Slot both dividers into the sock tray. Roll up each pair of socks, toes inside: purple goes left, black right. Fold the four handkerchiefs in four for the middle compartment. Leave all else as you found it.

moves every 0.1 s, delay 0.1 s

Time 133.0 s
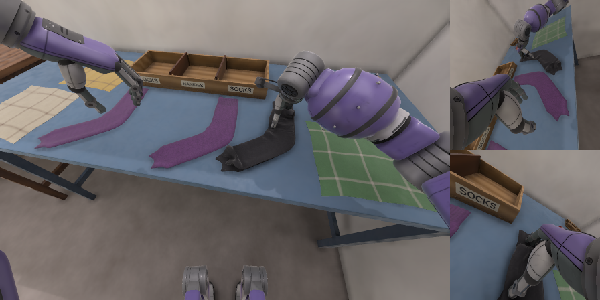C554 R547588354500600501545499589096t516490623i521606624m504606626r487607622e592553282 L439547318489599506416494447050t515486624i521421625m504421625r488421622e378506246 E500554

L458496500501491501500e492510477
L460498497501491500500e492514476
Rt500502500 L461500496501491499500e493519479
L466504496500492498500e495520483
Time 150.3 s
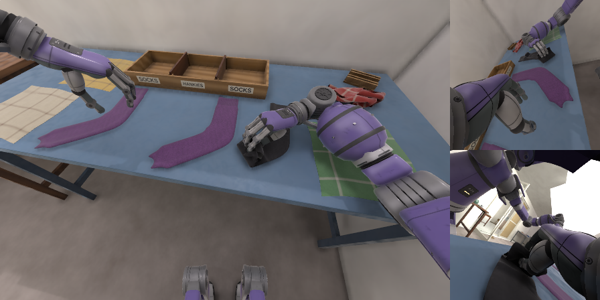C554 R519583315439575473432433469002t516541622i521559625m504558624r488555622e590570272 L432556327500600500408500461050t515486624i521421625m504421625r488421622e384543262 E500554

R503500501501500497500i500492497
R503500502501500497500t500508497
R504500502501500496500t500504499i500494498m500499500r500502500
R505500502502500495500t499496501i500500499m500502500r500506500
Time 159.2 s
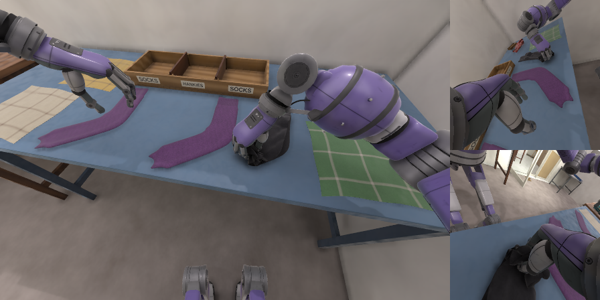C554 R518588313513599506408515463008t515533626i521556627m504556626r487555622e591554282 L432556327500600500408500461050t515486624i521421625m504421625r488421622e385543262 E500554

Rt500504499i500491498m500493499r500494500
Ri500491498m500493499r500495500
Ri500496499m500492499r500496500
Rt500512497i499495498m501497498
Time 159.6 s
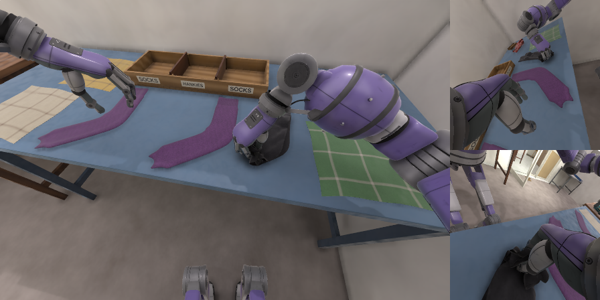C554 R518588313513599506408515463007t515530626i521551626m503551627r487549622e591554282 L432556327500600500408500461050t515486624i521421625m504421625r488421622e385543262 E500554

Rt501519495i499494497m501497497
Rt501523494i499492497m501496497
R500499500499500501500
R501497501498500504500
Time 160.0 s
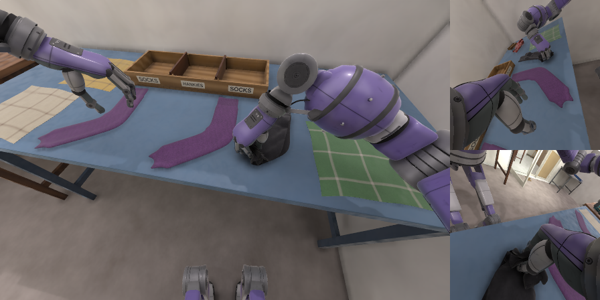C554 R518587313513599505408514463005t515531626i521551626m504552626r487548622e591554282 L432556327500600500408500461050t515486624i521421625m504421625r488421622e385543262 E500554

R501494501497500507500
R502492501496500509500
R503490501495500511500e508500494
R503490502495501512500
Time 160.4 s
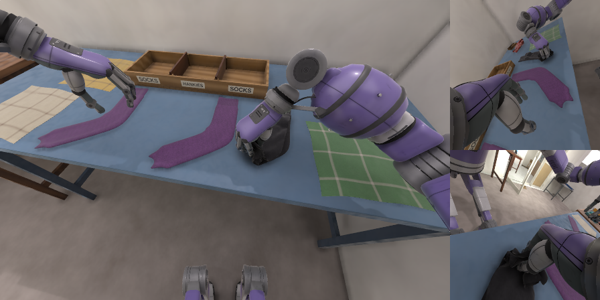C554 R519584313500600499407499462005t515532626i521551626m504552627r487548622e594554280 L432556327500600500408500461050t515486624i521421625m504421625r488421622e385543262 E500554

R504491502496500512500
R504493502495500512500
R504495502495500511500m500494497
R505496502495500511500i499491497
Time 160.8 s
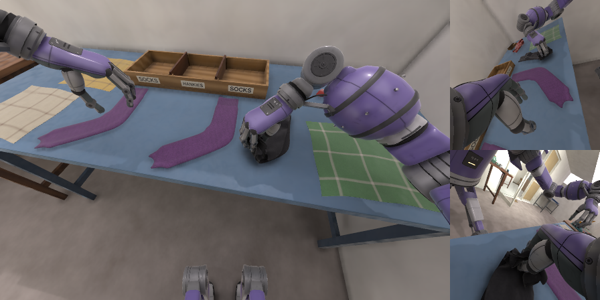C554 R520581314482598492409480463005t515532626i521551626m504552627r487548622e596556277 L432556327500600500408500461050t515486624i521421625m504421625r488421622e385543262 E500554

R506496503496500511500
R507497503495500512500
R507497502495500512500
R506498502495500511500
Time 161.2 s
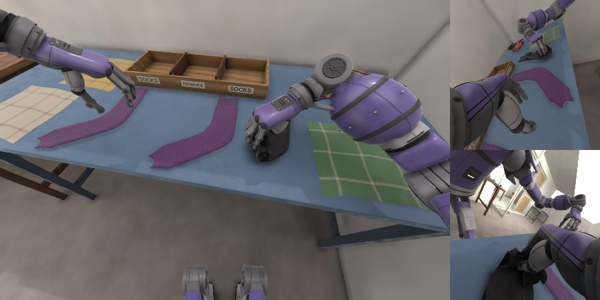C554 R522579314465593486414462465004t515533626i521553626m503553627r487548622e597559274 L432556327500600500408500461050t515486624i521421625m504421625r488421622e384543262 E500554

R506500503495500511500
R507501503495500512500
R508502503495500512500
R509504503496500511500
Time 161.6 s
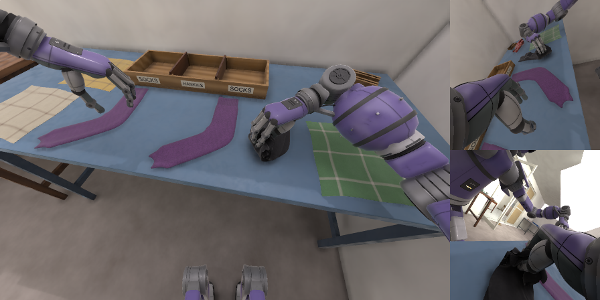C554 R524579315449584479422445469004t515534626i521553626m503553627r487548622e596563272 L432556327500600500408500461050t515486624i521421625m504421625r488421622e384543262 E500554

R509505504496500511500
R508506504496500510500e497505498
R507505503496500509500
R505504502497500506500
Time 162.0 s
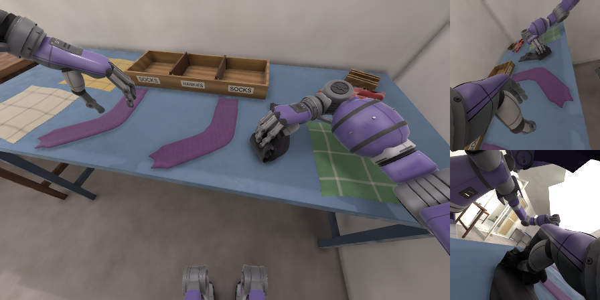C554 R527580317437573475432432473004t515534626i521553626m503553627r487548622e595566270 L432556327500600500408500461050t515486624i521421625m504421625r488421622e384543262 E500554

R503503501498500504500
hold
hold
hold
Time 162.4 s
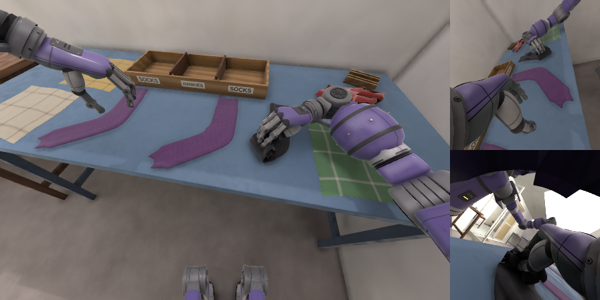C554 R528581317434571474434429474004t515534626i521553626m503553627r487548622e594567270 L432556327500600500408500461050t515486624i521421625m504421625r488421622e384543262 E500554

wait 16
R501500501500500499500t502518495i499490497m501494497
R502500501501500498500t501513497i500494498m501497498r500502500
R503499501501500497500t501504498i500504499m501504498r500507499
R504499501501500497500t500506498i500501499m500500498r501506499
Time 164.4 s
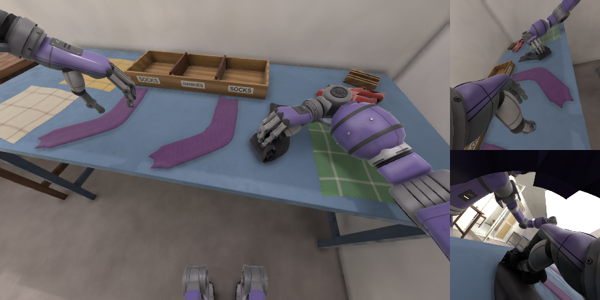C554 R529581317436572474433431473005t515534626i521553627m504554627r487550622e595566271 L432556327500600500408500461050t515486624i521421625m504421625r488421622e385543262 E500554

R505499502502499496500t500500498i500508499m500505498r501509499
R506500502502499496500t500502499i500502498m500502499r500504500
R506500503503499494500t500496499i500506498m500507499r500507500
R505500503504498491500t500497499i500502499m500504500r500503500
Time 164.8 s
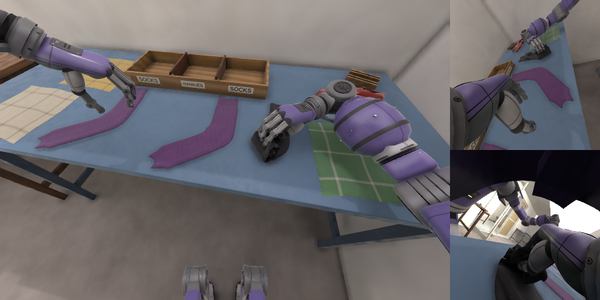C554 R531581318441577475429436471009t515535624i521560625m504559625r487558621e596564272 L432556327500600500408500461050t515486624i521421625m504421625r488421622e385543262 E500554

R505500502505497488500t500491499i500507500m500506500r500508500
R506501502506497487500t500495500i500503500m500503500r500505500
R507501503506497487500t500494501i500504501m500505501r500506500
R507501503507497487500i500503501r500504500
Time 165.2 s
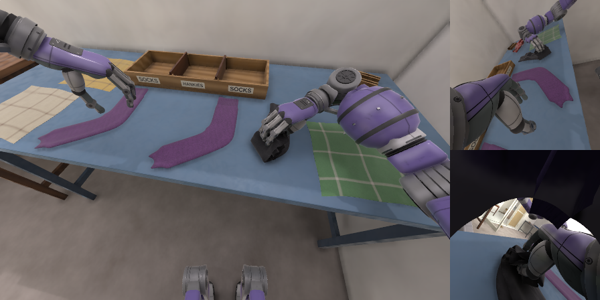C554 R534582319456588480420452463023t515528624i521566625m504565625r487566621e597559274 L432556327500600500408500461050t515486624i521421625m504421625r488421622e385543262 E500554

R506500503507497487500t500497500i500504500m500504500r500504500
R505499502506496487500t500498500i500502500
R505498502506496488500t500496500i500504500m500504500r500504500
R504496502506496489500t500497500i500502500
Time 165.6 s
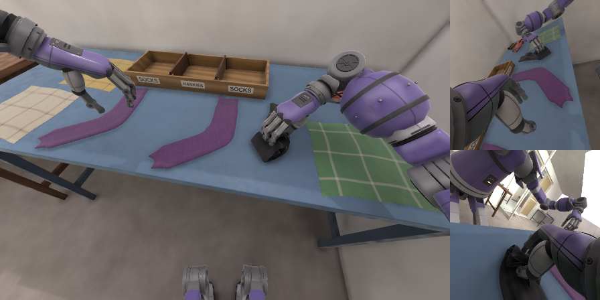C554 R537582321473595486415470456030t515524624i521570625m504570625r487570621e597556276 L432556327500600500408500461050t515486624i521421625m504421625r488421622e384543262 E500554

R503494501506496489500t500495500i500505500m500505500r500505500e501487507
R501491501506495490500t500498500i500502500m500502500r500502500
R499490500505495492500t500494500i500506500m500505500r500505500
R496489498504495493500t500498500i500502500m500502500r500502500
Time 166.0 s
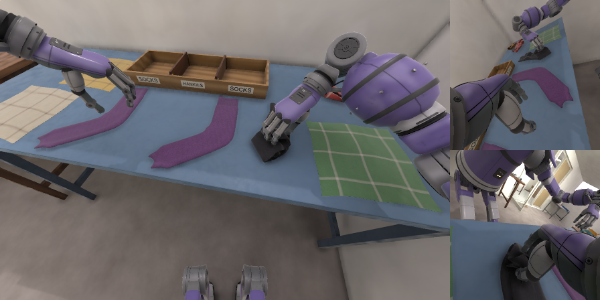C554 R539579322491600495416490447039t515520624i521574625m504574625r487575621e597550279 L432556327500600500408500461050t515486624i521421625m504421625r488421622e385543262 E500554

R495490497504496494500t500493500i500506500m500506500r500506500
R494490497504496495500t500498500i500502500m500502500r500502500
R493490497504495495500t501493500i500507500m500506500r500507500
R493490497504495494500t501498500i500502500m500502500r500502500
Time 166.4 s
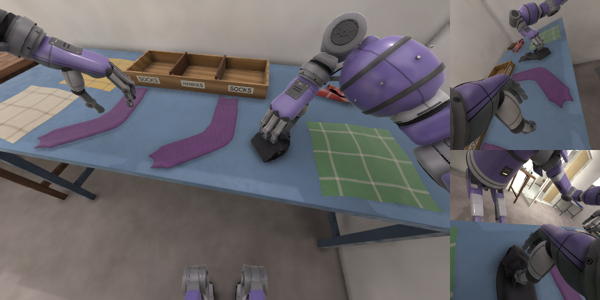C554 R537574321501600501419501442050t514515624i521579625m504579626r487580621e595547282 L432556327500600500408500461050t515486624i521421625m504421625r488421622e384543262 E500554

R492490497504495494500t500493500i500506500m500507500r500506500e495490507
R493490496504496495500t500498500i500501500m500502500r500501500e497488506
R493490496504496495500t500493500i500506500m500506500r500506500e499486505
R494492497503496496500t500498500i500502500m500502500r500502500e498488505
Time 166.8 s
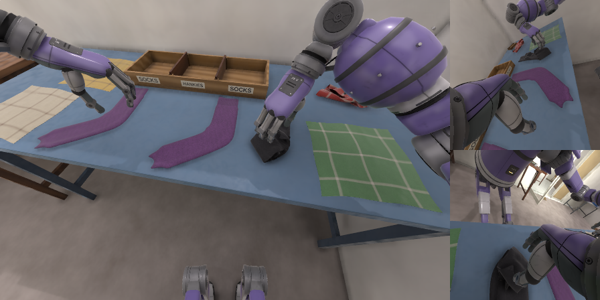C554 R534570319509599508424512436060t515509624i521584625m504585626r487585621e593542285 L432556327500600500408500461050t515486624i521421625m504421625r488421622e385543262 E500554

R495494498503497497500t500494500i500506500m500505500r500506500e498490504
R497495499502498498500e499491503
Rt500497500
R499499500
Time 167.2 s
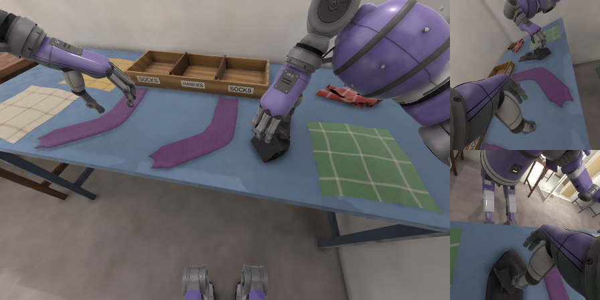C554 R533567319513598512427518434072t515503624i521590625m504590626r487591621e593538286 L432556327500600500408500461050t515486624i521421625m504421625r488421622e385543262 E500554

R499500500500500500500
hold
hold
R499500500500503500500t500501500i500499500r500499500
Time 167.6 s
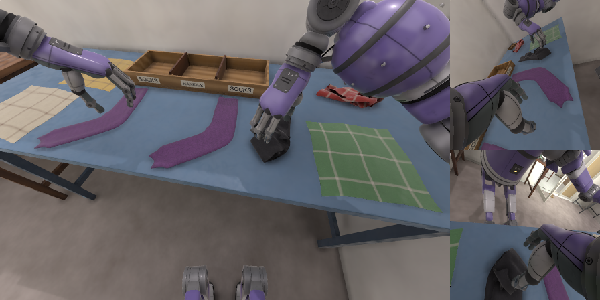C554 R533567319513598512427518434072t515503624i521591625m504590626r487591621e593538286 L432556327500600500408500461050t515486624i521421625m504421625r488421622e385543262 E500554

R498500499501506499500t500502500i500498500m500499500r500498500
R497501499501509498500t500505500
R497501498501510498500t500502500i500498500m500498500r500498500
R496500498501511499500t500503500i500498500r500498500
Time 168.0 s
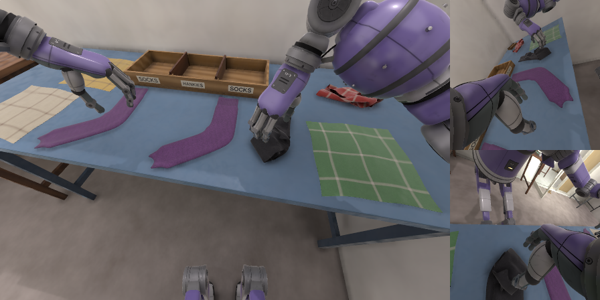C554 R532568318516598511421520442068t515506624i521589625m504589626r487589621e594539286 L432556327500600500408500461050t515486624i521421625m504421625r488421622e385543262 E500554

R496500499501512498500t500507500i500495500m500497499r500497500
R495500499501512498500t500501500i500499500m501500500
R496500498501511499500t500505500i500497500m500498500
R497500499501509499500t500498500i499500500
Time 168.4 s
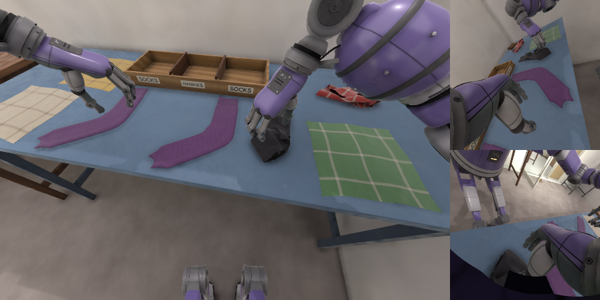C554 R530568318521597510413523457062t515510624i521586625m504588625r487587621e595538285 L432556327500600500408500461050t515486624i521421625m504421625r488421622e385543262 E500554

R498500499501506499500m500498500
Ri500501500
hold
hold
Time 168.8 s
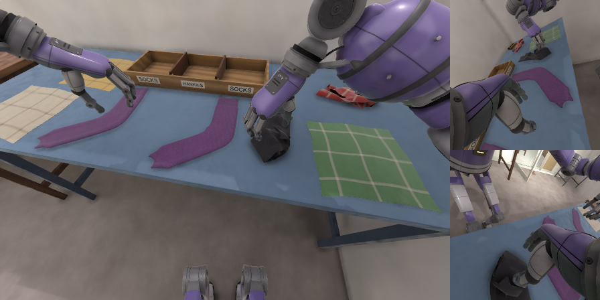C554 R529568317522597509410524464062t515509624i521586625m504586625r487586621e595538285 L432556327500600500408500461050t515486624i521421625m504421625r488421622e385543262 E500554

R504498501500502501500 L510500499t500501500i500499500m500498500r500498500
R510494501499505503500 L522500497t500503500i500498500m500497500r500497500
R515491501499508505500 L534500495501501500500t500504500i500496500m500496500r500496500
R518490501499510506500 L541500494t500502500i500498500m500498500r500498500
